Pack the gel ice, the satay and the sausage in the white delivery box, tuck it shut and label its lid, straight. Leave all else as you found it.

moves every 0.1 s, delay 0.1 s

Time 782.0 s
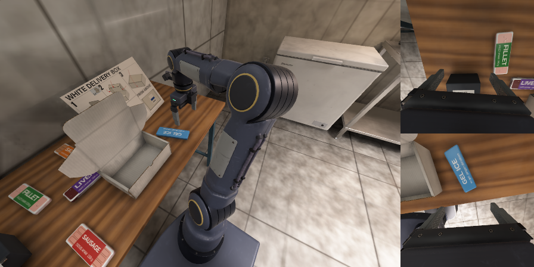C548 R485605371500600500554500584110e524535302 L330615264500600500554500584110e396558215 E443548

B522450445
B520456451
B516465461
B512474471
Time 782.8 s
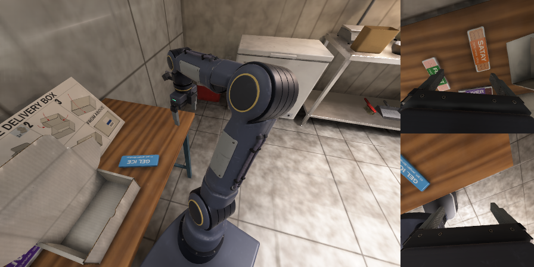C548 R484605370500600500554500584110e526535304 L330615264500600500554500584110e395558221 E443548

hold
hold
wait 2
E502500
E517501
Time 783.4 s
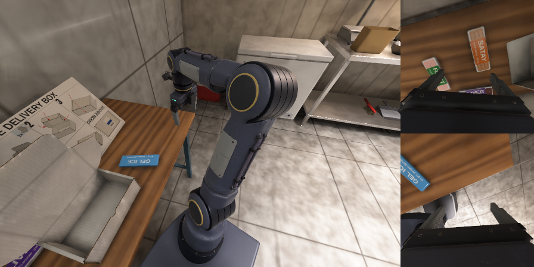C548 R484605371500600500554500584110e526535305 L330615264500600500554500584110e395558222 E443548

E545502
E581503
E613505
E634505
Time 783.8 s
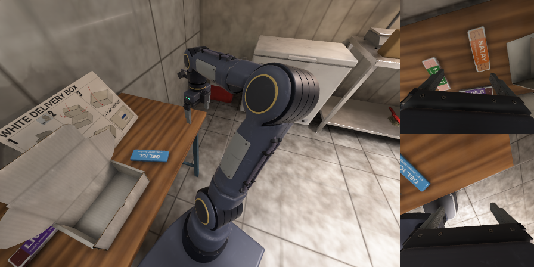C548 R504605371500600500566500576110e536535301 L336615288500600500565500576110e395558236 E451548

E639506
E630505
E607505
E571503
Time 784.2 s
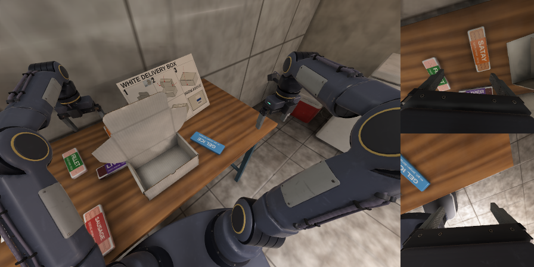C550 R578605348500600500596500530110e569534271 L392614366500600500595500530110e415558291 E483549

hold
hold
hold
hold
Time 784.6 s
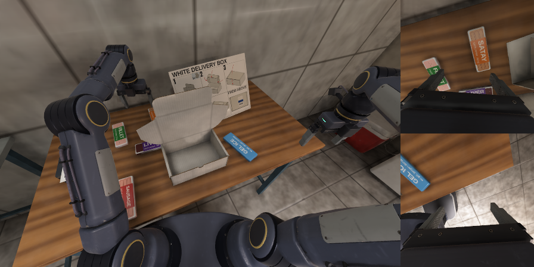C550 R605604326500600500600500506110e576534253 L428614388500600500600500506110e432557310 E497550

hold
hold
R489503504500497500476 L505508505502494500476
R476507509500493500500 L512517512504488501500
R464511515500490500500 L518526519506482502500
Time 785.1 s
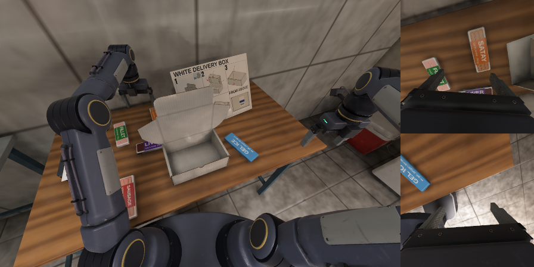C550 R604605326500600500600500506110e577534253 L429615389500600501600500508110e432558311 E497550

R457512517500488500500 L520529523508479502500
R453513519500487500500 L518526520508482501500
R451514519500486500500 L514520515506486501500
R451515519501487500500 L507510507
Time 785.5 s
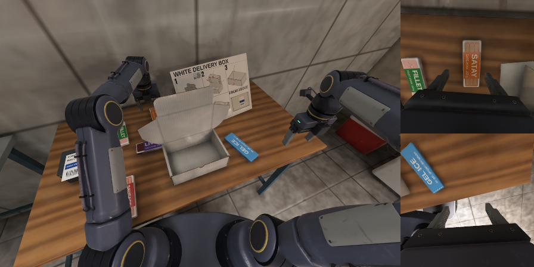C550 R587610333500600499597500523086e578535257 L437626398496599509594500534086e438560314 E497550

R452515519501487500500 L503503502501497500500
R453516519500488500500 L499499499
R453519519500487501500
R456522518501487501500
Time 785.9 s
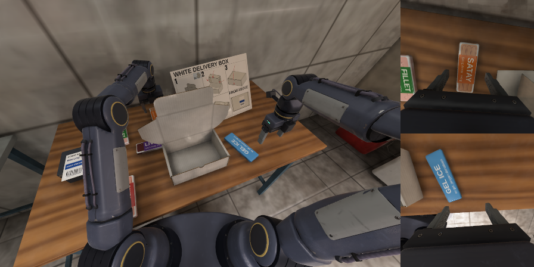C550 R567617341501600500592500540086e579536267 L439629400495599512591500541086e440561315 E497550

R458525516501486501500
R468523512500488500500
R477519508500491500500
R488510504501495500500
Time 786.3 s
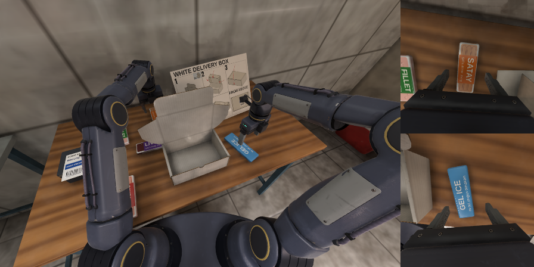C550 R551627348500600499582500557086e577539280 L439629400495599512591500541086e440561315 E497550

hold
hold
hold
hold
